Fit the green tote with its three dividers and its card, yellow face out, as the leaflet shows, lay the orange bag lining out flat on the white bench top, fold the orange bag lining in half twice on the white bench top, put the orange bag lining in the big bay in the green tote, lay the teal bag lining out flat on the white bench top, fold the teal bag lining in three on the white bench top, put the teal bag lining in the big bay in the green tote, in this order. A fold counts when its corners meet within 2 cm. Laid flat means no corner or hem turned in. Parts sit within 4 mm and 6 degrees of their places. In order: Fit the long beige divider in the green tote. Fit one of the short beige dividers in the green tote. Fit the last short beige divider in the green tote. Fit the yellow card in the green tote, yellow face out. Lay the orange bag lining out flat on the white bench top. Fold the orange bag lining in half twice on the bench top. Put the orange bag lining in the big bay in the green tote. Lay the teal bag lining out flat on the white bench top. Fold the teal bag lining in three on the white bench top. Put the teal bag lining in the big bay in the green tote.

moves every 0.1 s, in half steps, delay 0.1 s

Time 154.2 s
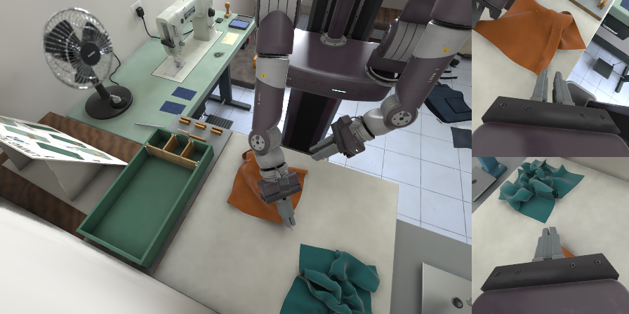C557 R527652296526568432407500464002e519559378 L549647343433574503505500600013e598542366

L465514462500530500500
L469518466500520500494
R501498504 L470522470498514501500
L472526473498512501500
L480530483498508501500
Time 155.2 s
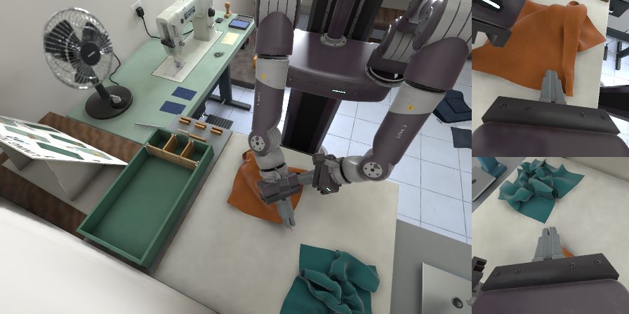C557 R527652296526568432407500464002e519559378 L538661332436574520530500595000e590557351

L513498531500488500500
L513498531499488498510
L510498528500488500506
L511498525500486500506
Re500502500 L509498524500480500500e502488514
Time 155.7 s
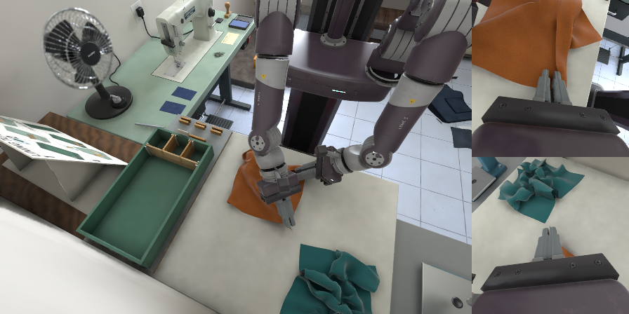C557 R527652296527568432407500463002e519559378 L541661338435574513520500598003e591554356

L508498519500476500508e501490517
L507500518500476500500
L507500518500476500509
L509498516500474500500
Re497502497 L509500516500476500500e507498536
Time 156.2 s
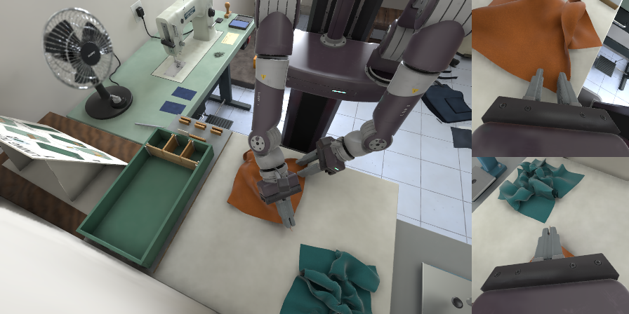C557 R527652296527568432407500463002e519559379 L543661343433574499498500600030e592552362

L506500510499486498500
hold
L500498503
hold
hold
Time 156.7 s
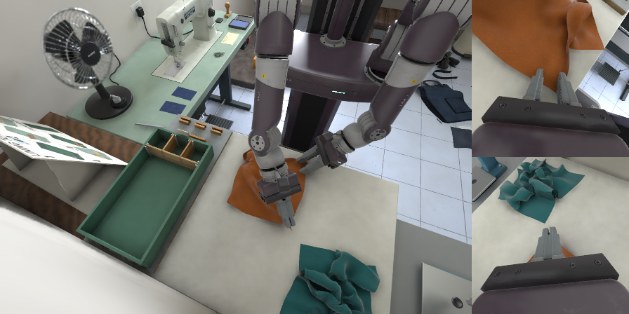C557 R527652296527568432407500463002e519559378 L544661344434575493489500599030e593552366

hold
L501498507500492500500
L499498511500484500500
L499498514500480500500
L500500513500482500500
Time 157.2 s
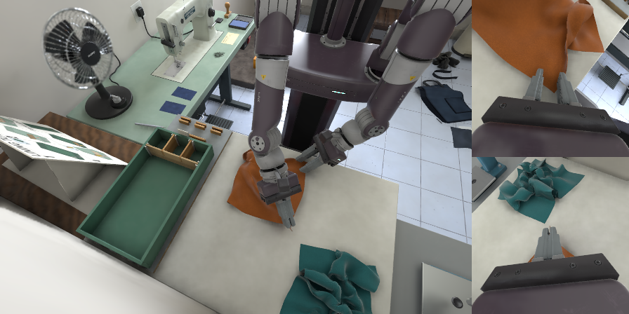C557 R527652296527568432407500463002e519559378 L544661346435575487480500598030e592551370

L502504509500490500500
L501506504500496500500
hold
L500506503
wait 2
L500506503500500500492
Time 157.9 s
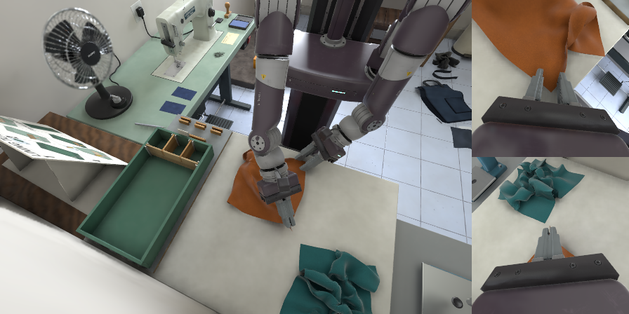C557 R527652296526568432407500463002e519559378 L544661346435574483475500597030e592552371

L501506504500500500490
L501506504500500500492
L501506504502500499490
L501506504502500499493
L501506504502502499494
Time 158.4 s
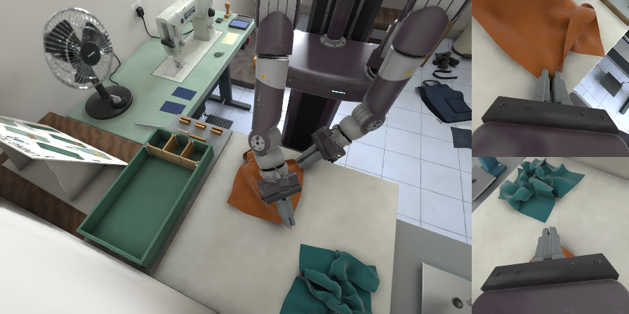C557 R527652296527568432407500463002e519559378 L544661347435574483475500597007e592552371

hold
L501504502500500497500
hold
L500502503
hold
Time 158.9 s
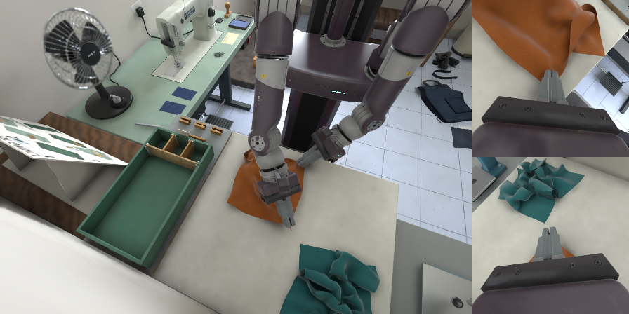C557 R527652296527568432407500463002e519559378 L544661347435574483475501597001e592552372

hold
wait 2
L500504503503500500510
L498506501504500502521
hold
L500506500502502499511
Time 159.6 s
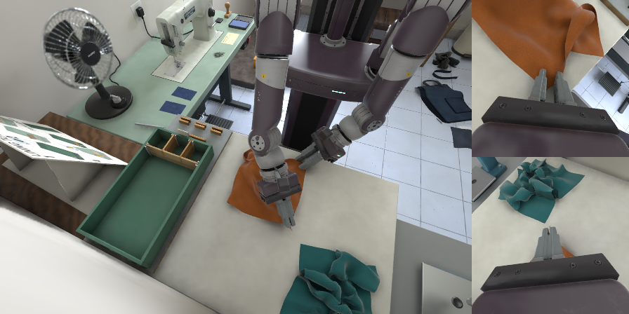C557 R527652296526568432407500463002e519559378 L544661347434574484475499597021e592552371

hold
L498506501503500500500
hold
L501508502502500499500
hold
